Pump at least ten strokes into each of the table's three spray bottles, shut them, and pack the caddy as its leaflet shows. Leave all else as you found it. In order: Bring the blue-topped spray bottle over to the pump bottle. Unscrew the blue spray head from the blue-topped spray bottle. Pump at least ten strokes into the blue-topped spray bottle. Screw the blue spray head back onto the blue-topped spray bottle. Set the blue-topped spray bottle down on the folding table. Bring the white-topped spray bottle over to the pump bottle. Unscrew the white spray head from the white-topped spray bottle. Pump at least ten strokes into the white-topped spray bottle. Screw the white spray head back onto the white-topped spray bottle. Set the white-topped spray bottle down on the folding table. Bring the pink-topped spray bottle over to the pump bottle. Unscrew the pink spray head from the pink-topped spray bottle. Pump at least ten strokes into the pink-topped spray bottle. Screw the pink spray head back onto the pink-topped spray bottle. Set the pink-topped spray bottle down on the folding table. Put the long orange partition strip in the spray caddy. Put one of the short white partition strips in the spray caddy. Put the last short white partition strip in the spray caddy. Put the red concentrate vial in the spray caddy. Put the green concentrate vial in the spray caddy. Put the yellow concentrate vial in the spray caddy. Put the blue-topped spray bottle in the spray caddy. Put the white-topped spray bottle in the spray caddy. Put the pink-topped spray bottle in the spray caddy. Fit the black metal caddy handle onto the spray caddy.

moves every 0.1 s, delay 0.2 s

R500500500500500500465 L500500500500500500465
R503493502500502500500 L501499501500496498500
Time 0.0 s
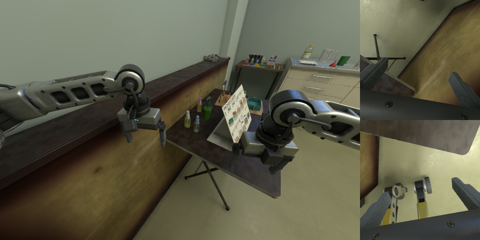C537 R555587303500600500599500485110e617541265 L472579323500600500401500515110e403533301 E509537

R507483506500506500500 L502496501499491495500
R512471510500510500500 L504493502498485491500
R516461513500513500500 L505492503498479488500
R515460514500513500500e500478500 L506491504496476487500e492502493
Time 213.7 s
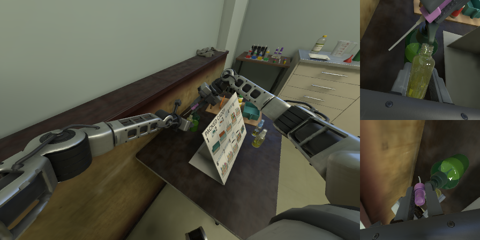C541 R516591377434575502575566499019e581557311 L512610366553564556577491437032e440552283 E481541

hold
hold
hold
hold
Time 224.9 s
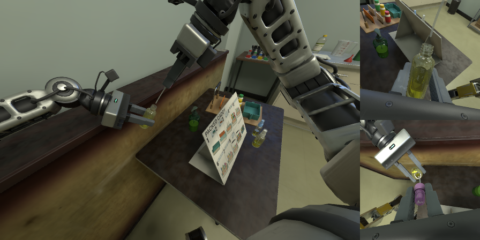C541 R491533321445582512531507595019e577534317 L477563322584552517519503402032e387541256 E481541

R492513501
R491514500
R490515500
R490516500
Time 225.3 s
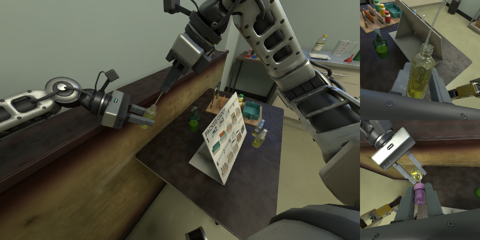C541 R488537321445582512531507595019e576535317 L477563322584552517519503402032e387541256 E481541

R490517500
R490516500
R492514500
R493512499
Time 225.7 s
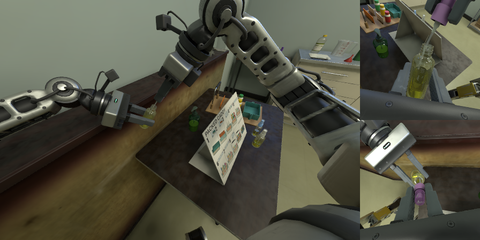C541 R484544321445582512531507595019e574539318 L477563322584552517519503402032e387541256 E481541

R495509499
R496506500
R497504500
R498503500
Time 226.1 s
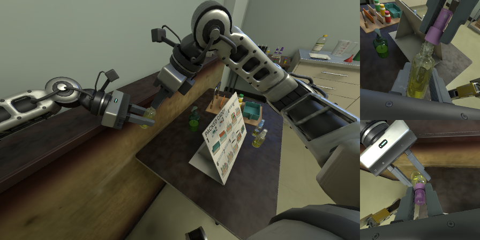C541 R481549321445582512531507595019e573542318 L477563322584552517519503402032e387541256 E481541

R499501501
R499500503 L500499500
R499500505 L500499500
R499500505
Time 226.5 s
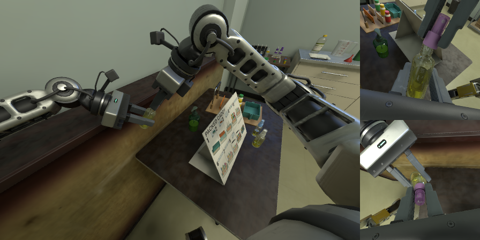C541 R480550321445582512531507595019e572542318 L477563322584552518519503402032e387541256 E481541

R499501504499500500500
R499501504499500499500
R499502503497498499500
R498503502495497499500
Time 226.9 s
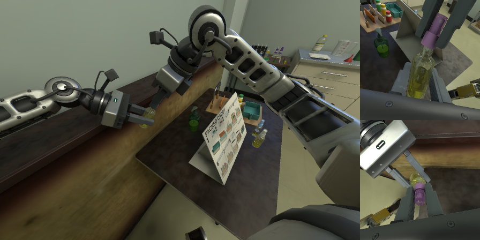C541 R480550323445583510530508595019e572542318 L477563322583552518520502402032e387540256 E481541

R498504500494497498500
R498504499494497498500
R499503499494496498500
R499503499494496498500
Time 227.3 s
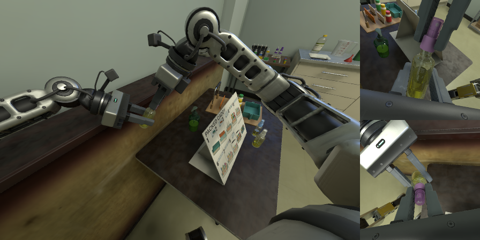C541 R479551322447584500525516596019e570543318 L477563322584552518519502402032e387540256 E481541

hold
hold
R500501499499500500500
hold
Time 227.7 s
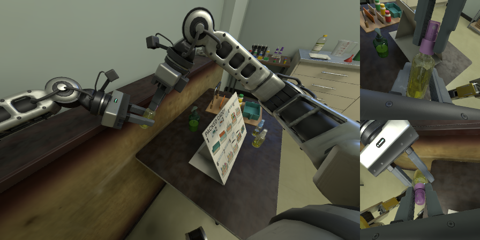C541 R479552322448585493522521595019e568543319 L477563322584552517519502402032e387541255 E481541

hold
hold
hold
hold
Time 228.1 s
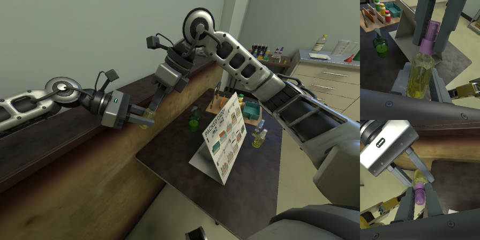C541 R479552322448585493522521595019e568543319 L477563322584552517519502402032e387541256 E481541

R500500500490514498500
R501500500481530497500
R500500500476538496500
R500501500474541496500
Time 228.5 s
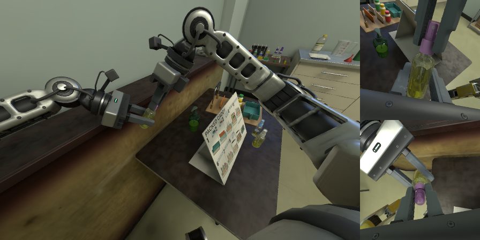C541 R479551322448585493537530588019e568543319 L477563322584552517519502402032e387540256 E481541

R500501500473543496500
R500501500473543497500
R500500500474543497500
R500500500474543496500
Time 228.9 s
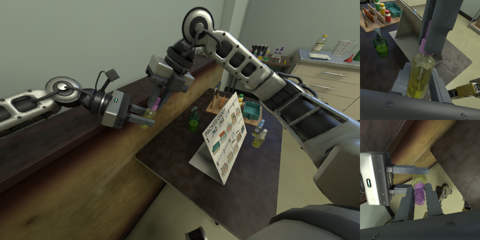C541 R479552322448585493579551533019e568542319 L477563322583552517519502402032e387540256 E481541

R500500500473543496500
R500501500473543497500
R500501500474543497500
R500500500474543496500
